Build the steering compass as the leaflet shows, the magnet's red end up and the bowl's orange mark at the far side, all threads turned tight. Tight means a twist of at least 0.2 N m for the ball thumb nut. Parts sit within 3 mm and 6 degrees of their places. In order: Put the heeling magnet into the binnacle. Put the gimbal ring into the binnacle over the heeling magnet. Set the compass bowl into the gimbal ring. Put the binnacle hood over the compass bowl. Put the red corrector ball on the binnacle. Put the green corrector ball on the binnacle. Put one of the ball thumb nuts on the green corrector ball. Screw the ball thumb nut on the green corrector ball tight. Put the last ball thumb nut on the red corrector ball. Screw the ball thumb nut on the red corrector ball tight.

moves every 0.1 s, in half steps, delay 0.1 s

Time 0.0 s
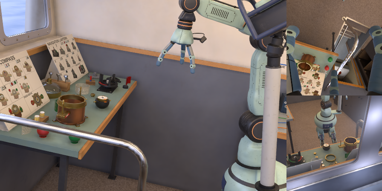C519 R550578592499600499468499405142t500418647i571541647m429541647e633540595

hold
B502499500
B507496501
B514493503
B522489504
B529485506
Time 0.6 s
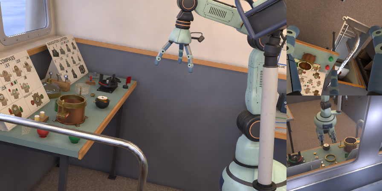C519 R547578594499600500468499405142t500418647i571541647m429541647e630540597

B536482507
B541479508
B547476508
B551474509
B556472511
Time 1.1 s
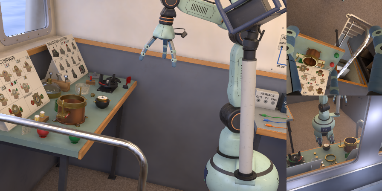C519 R530578609499600500471499404142t500418647i571541647m429541647e615540613

B558471511
B561469512
B563468512
B563468512
B564468512
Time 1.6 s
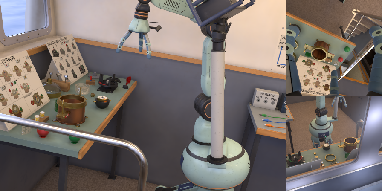C519 R503578630499600499475499403142t500418647i571541647m429541647e588540637

B563469512
B560470511
B559470511
B554472510
B550475510
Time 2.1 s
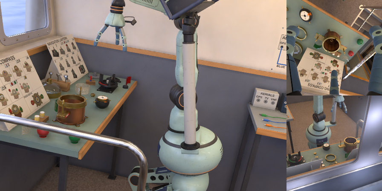C519 R475578651500600499479499402142t500418647i571541647m429541647e560540662

B546477509
B540480507
B535482506
B528485506
B521489504
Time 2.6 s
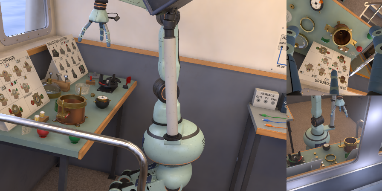C519 R455578664500600499482499402142t500418647i571541647m429541647e539540678

B513493502
B506497501
hold
hold
hold
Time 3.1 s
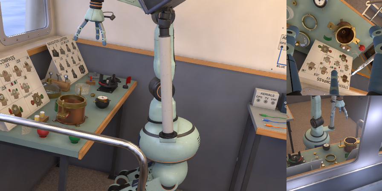C519 R452578667500600499483499402142t500418647i571541647m429541647e533540683

hold
R498502522t500502500i498499500m502499500
R497508546t500512500i490494500m510494500
R494524572500502500500i490494500m510494500
R492542590500506500500t500510499i491495499m509495499
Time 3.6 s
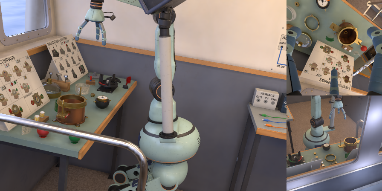C519 R451579673499600499482499402134t500425647i565537647m435537647e534540682

R490554598500506500500t500507499i491495499m509495499
R492560602502506500500t500506500i490495500m510495500
R492562604502508500500t500506500i489494500m511494500
R490564604502508500500t500506500i489494500m511494500
R490562602502506500500t500507500i490494500m510494500
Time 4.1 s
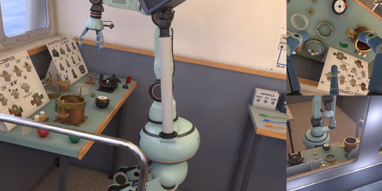C519 R448596703500600498476498403100t500438646i548528647m452528647e531540680

R492564602502506500500t500508500i490494500m510494500
R492562602502508500500t500508500i490494500m510494500
R490562600502508500500t500509500i490494500m510494500
R490564604504508500500t500509500i490494500m510494500
R490564604504506500500t500510500i490494500m510494500
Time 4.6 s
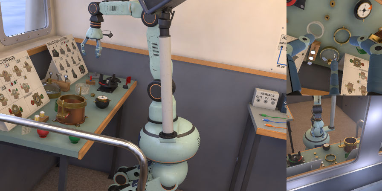C519 R446613730500600498469498405070t500450646i534520647m466520647e519543686

R490562602502506502500t500512500i490494500m510494500
R490562600502506502500t500512500i490494500m510494500
R490564602502508500500t500512500i494497500m506497500
R490564602502508500500t500512500i495497500m505497500
R490566604502508500500t500512500i497498500m503498500
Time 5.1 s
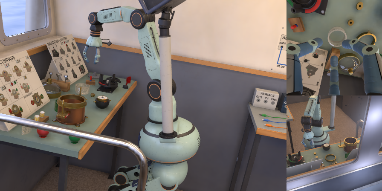C519 R443628755500600498464498407042t500466647i523513647m477513647e508549698

R490564602502506500500t500503499i494497498m506497498
R490564600502506500500t500511496i483490492m518490492
R490566600502508502500t500504499i495497498m505497498
R490564594502506502500t500512496i488493494m511493494
R492560582502504500500t500497502i506503503m494503503
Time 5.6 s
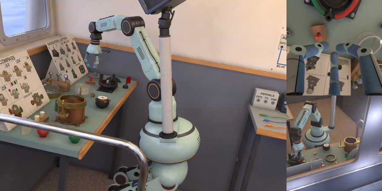C519 R441645782499600499458499409015t500479644i511507643m489506643e497563717

R493550558t500497502i509505504m491505504
R495538536
R496518516
R498506504
hold
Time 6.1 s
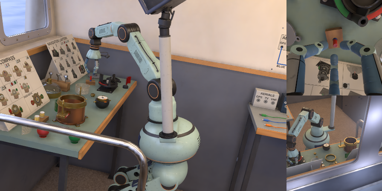C519 R439654794500600499457499410029t500477646i519511646m481511646e493574729

hold
R494518496
R490536494
R492540494
R498534496
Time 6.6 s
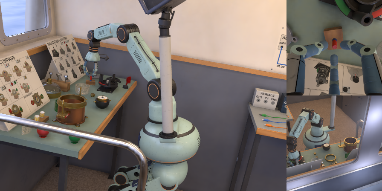C519 R438659793500600499457499410030t500477646i520511646m480511646e492575729

R500520500
hold
hold
Rt500504500i496498500m504498500
hold
Rt500504500i496498500m504498500
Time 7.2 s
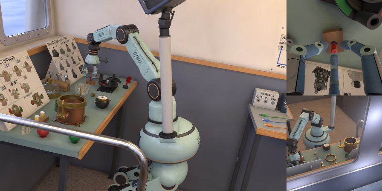C519 R438663793500600499457499410029t500478646i519511647m481511647e491576729

Rt500504500i496498500m504498500
Rt500504500i496498500m504498500
Rt500504500i496497500m504498500
Rt500504500i496497500m504497500
Rt500504500i496497500m504497500
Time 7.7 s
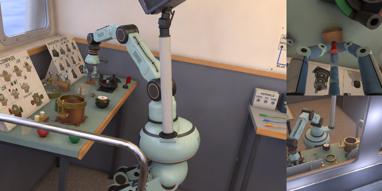C519 R438663793500600499456499410015t500484646i513508647m487508647e491576729

Rt500504500i495498500m504497500
Rt500499500i499500500m501500500
Rt500504498i494497497m506497497
Rt500508496i489494493m511494493
Rt500511494i486492491m514492491
Rt500510495
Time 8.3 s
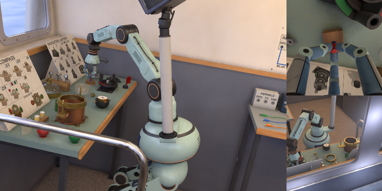C519 R438663793500600499456499410008t500487646i510506647m490506647e491576729

hold
hold
R498474498
R498448490
R493442456
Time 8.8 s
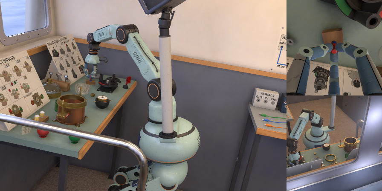C519 R438659793500600500457499410007t500488646i510505646m490505646e492574728

R484448416
R478452388
R477458382
R479464384
R479466380
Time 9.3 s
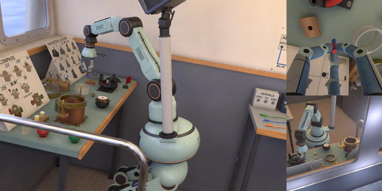C519 R434647771499600500456500410007t500488646i510505646m490505646e495562714

R477468378
R477468378
R479468380
R483470380
R487476378
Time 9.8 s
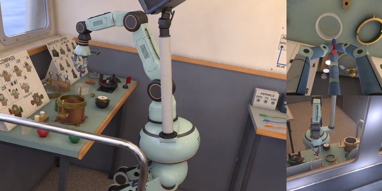C519 R428638738499600500456500410007t500488646i510505646m490505646e501553697

R491478374
R497482376
R501486376
R507490376
R511492376
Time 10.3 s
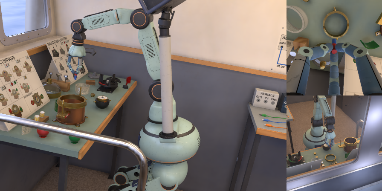C519 R427633705500600500456500410007t500488646i510505646m490505646e508547686

R513496376
R515498378500500500500
R517500374
R517498374
R517502372
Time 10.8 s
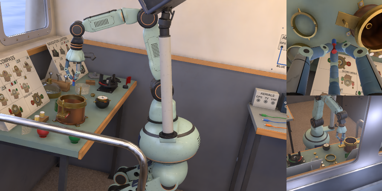C519 R431632672499600501456500410007t500488646i510505646m490505646e514545680

R515506380
R514520398
R510534424
R505544458
R502542486
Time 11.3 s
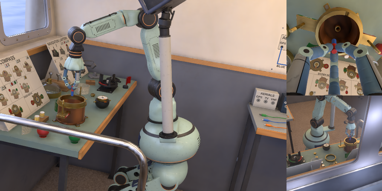C519 R435636643500600501456501410007t500488646i510505646m490505646e511546674

R500526500
R500508502498500502500
hold
hold
R502518500
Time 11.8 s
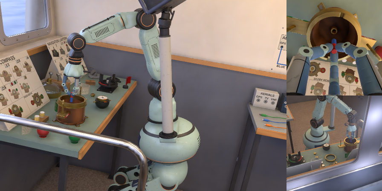C519 R436641641499600499456499410007t500488646i510505646m490505646e509546674

R504536500
R504550500
R502556500
R502550500i488492492
R502544500
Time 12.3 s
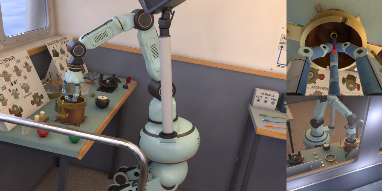C519 R436651641499600499456499410007t500488646i510505646m490505646e506548672

R500534500
R500528500
R500524500
R502522500i491496495m508495495
R502522500i490495494m510494494
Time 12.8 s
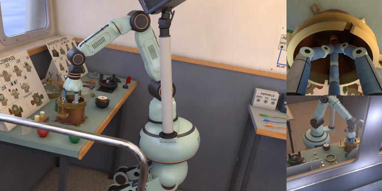C519 R436660641499600499456499410000t500492644i507503644m494504644e503550671

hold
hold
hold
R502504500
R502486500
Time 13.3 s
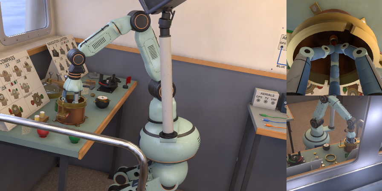C519 R436660641498600499456499410000t500493643i506504644m494505644e503550671

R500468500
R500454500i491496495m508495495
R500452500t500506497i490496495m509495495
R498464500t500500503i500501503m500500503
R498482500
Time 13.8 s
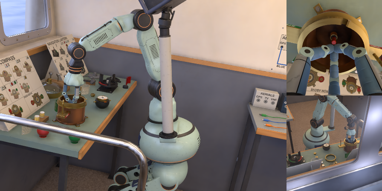C519 R436651641499600499456499410000t500492644i506502644m494503644e506548672

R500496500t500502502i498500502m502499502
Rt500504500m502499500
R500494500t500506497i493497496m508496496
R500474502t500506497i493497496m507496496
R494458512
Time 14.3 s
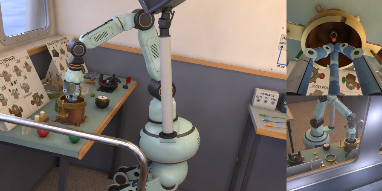C519 R436648641499600499456499410000t500492648i507504648m494504648e507547673

R477460547500504500500
R462474579500508500500t500503499i496498498m505497498
R454486597500510500500t500484503i512507503m488507502
R458496603500510500500t500460503i537522503m463521503
R466508607502510500500t500448500i544526501m451528499
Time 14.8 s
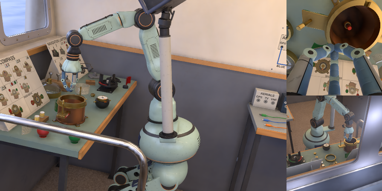C519 R429640656499600499452498412002t500490648i508504647m493504648e508547676

R480518606502510500500t500461498i541524497m459524497
R492530610502512500500t500474496m475514496
R506538604502512500500m489506497
R518546600502510500500
R524550595502510502500
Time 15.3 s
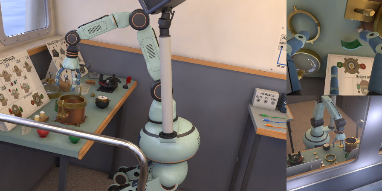C519 R425646685499600499443499418115t500435647i556533647m443533647e504549682

R524552587502510500500
R522548574502508500500
R515542550
R511530528502502500500
R504514510
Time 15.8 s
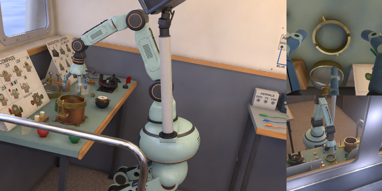C519 R430659706499600499438499422118t500433647i558533647m442534647e502550688

hold
hold
R496522498
R492542500
R492548500
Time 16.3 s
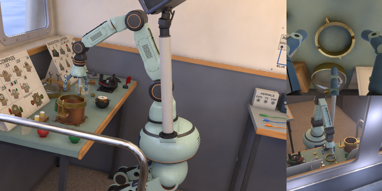C519 R431662707499600500437499422118t500433647i558533647m442534647e500552688

R498540500
R502524500
hold
R500500500
Rt500507500i496498500m505497500
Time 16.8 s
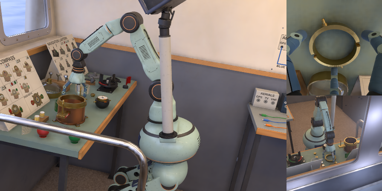C519 R430671707499600500437499422118t500433647i558533647m442534647e495554690

hold
Ri496498500
Ri496497500m505497500
Ri496497500m505497500
Ri496497500
Rt500502500i499500500m500500501
Rt500503500m500500501
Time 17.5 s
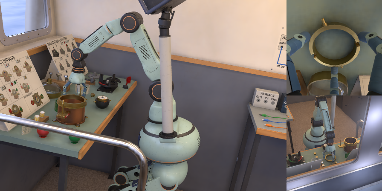C519 R430671707499600500437499422104t500440647i552530647m448530646e495554690

Rt500504500
Rt500504500m499500500
Rt500501500i496498500m503498500
Rt500508500i487492500m512493500
Rt500515500i478487499m521488499
Rt500518499i476486498m523487498
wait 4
R498474498
R498444494
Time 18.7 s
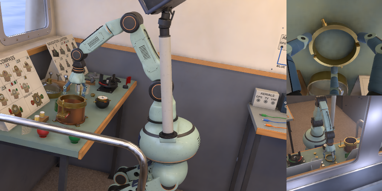C519 R430670707499600500437500422099t500443647i550529647m449529647e495554690

R493416474500506502500
R487398452500512500500
R481398432500516500500
R476404419500516500500
R478416408498516500500
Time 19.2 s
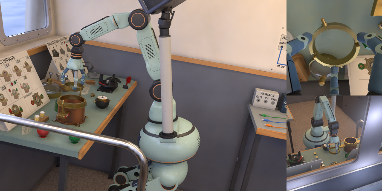C519 R427647695499600500430499428099t500443647i550529647m449529647e505549685

R482424402498516500500
R492440392500516500500
R505458382500516500500
R523484381498516500500
R537506385498516500500
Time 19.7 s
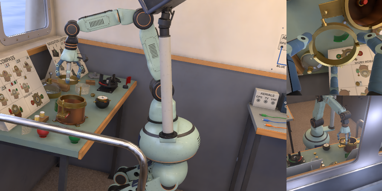C519 R425631667499600501420499440099t500443647i550529647m449529647e508547679

R546524393498514500500
R546534403498514500500
R534534431
R521530458
R510518482
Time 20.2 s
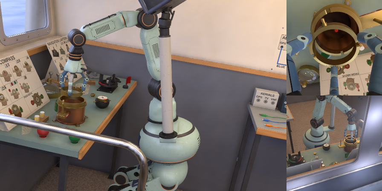C519 R435638643499600501414499449099t500443647i550529647m449529647e511546675

hold
hold
hold
R502506500
R504516500
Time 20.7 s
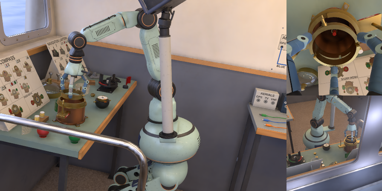C519 R436640641499600500414499449099t500443647i550529647m449529647e510546674

R504518500500502500500
R502518500
R500516500
R500512500
R502506500i478486498m522487498
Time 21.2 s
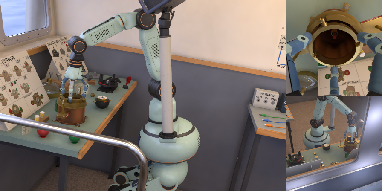C519 R436645641499600500414499450099t500443647i550529647m449529647e509547673

hold
R500498500
hold
R500500500t500513499i483490499m517490499
Rt500504500i494497500m506497500
Rt500499500i501501500m499501500
Rt500497500i503502500m497502500
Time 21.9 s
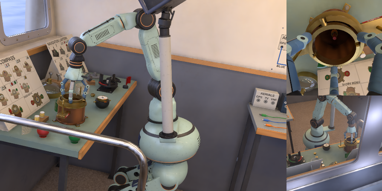C519 R437646641499600500414499450101t500442647i550529647m449529647e509547673

Rt500495500i504503500m496503500
Rt500494500i505503500
hold
hold
hold
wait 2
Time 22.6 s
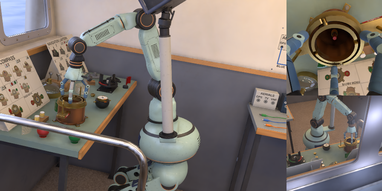C519 R437646641499600500414499450112t500436647i555532647m445532647e509547673

hold
R508480506t500513500i490494500m509495500
R522462518
R551460539i490494500m509495500
R575468558t500505500i490494500m509494500
R586478570i496498500m509495500
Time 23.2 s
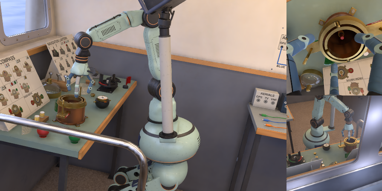C519 R444639647498600500414499449090t500448647i546526647m453527647e516544677

R586488578t500503500i496498500m504498500
R574502588t500505500i497498500m504498500
R562516599
R546530605t500500499i499500500m501499500
R532538607t500505499i493496499m508495499
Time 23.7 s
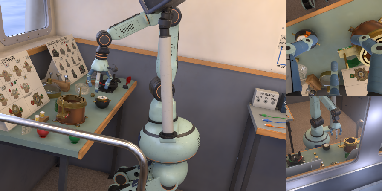C519 R464639671498600499414498449076t500454647i540523647m461523647e541539684

R524546605502500498500t500501500i499500500m501499500
R518548594t500507500i492496499m507496499
R511542566t500500501i502501500m497502500
R507534540t500499500
R502518520t500498500
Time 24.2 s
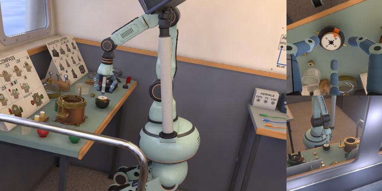C519 R469651694499600499414499449067t500457647i535520646m465520647e541539679

hold
R500502502
R500502500500500500500
R500500500
hold
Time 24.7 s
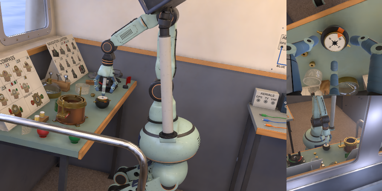C519 R470652695499600500414499449072t500456647i538522646m462522647e539539679

R500504500
R496520500
R492538502
R494544502
R498538500
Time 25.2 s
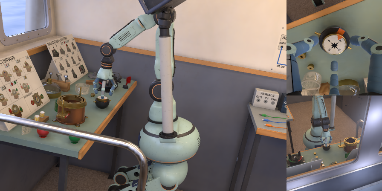C519 R469658695499600500414499449072t500456647i538522646m462522647e535540679

R502520498
hold
R500500500
Rt500505500i496498500m504497500
hold
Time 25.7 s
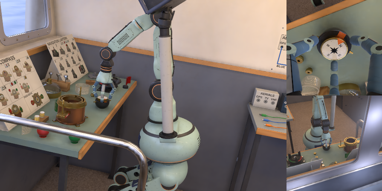C519 R469661695499600500414499449072t500456647i538522646m462522647e531540680

Rt500505500i496498500m504498500
Rt500505500i496498500m505498500
Rt500505500i496498500m505498500
Rt500505500i496498500m504497500
Rt500502500i496498500m504497500
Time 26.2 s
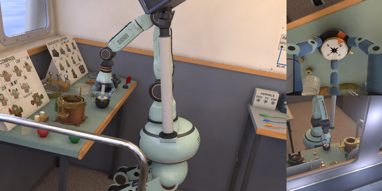C519 R469661695499600500414499449058t500464647i532519646m468519647e531540680

Rt500500499i496497500m500499500
Rt500502500i499499500m502499500
Rt500509498i492495498m510494497
Rt500516495i484491494m518490493
Rt500519494i479488492m522487491
Ri480488492
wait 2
R500478494
R498456484500506500500
